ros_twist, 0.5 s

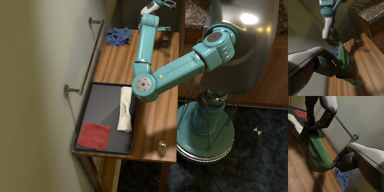R 443 -62 234, 0 0 -100, 84 54 0, 0, tips 9 53 119, 19 43 121, 2 58 126. L 405 86 257, 0 0 -100, -59 81 0, 0, tips 18 -45 123, 25 -56 126, 4 -51 123. Base. Camera 83 983 1107, 20 -56 -81, -94 -34 0

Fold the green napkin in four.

right_twist: {linear: {x: -0.003, y: -0.001, z: 0.005}, angular: {x: 0.00, y: 0.00, z: 0.00}}
right_gripper: {position: 0.000}
right_thumb: {thumb_x: 0.000, thumb_y: 0.000, thumb_z: 0.000}
right_index: {index_x: 0.000, index_y: 0.000, index_z: 0.000}
right_middle: {middle_x: 0.000, middle_y: 0.000, middle_z: 0.000}
left_twist: {linear: {x: -0.003, y: 0.001, z: 0.002}, angular: {x: 0.00, y: 0.00, z: -0.40}}
left_gripper: {position: 0.001}
left_thumb: {thumb_x: 0.000, thumb_y: 0.000, thumb_z: 0.000}
left_index: {index_x: 0.000, index_y: 0.000, index_z: 0.000}
left_middle: {middle_x: 0.000, middle_y: 0.000, middle_z: 0.000}
cmd_vel: {linear: {x: 0.000, y: 0.000}, angular: {z: 0.000}}
